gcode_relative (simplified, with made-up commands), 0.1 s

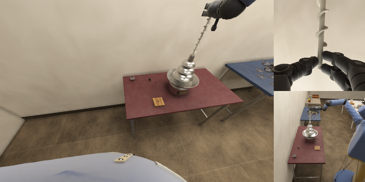R 931 -220 682, 98 -9 -16, 9 100 0, 4, tips 0 -13 176, 15 14 178, -15 13 178. Base. Camera 132 16 768, 64 19 -74, 28 -96 -1

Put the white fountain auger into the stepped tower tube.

G91 G1 X-0.4 Y-0.3 Z-2.2 A0.0 B0.0 C0.0 S0.0
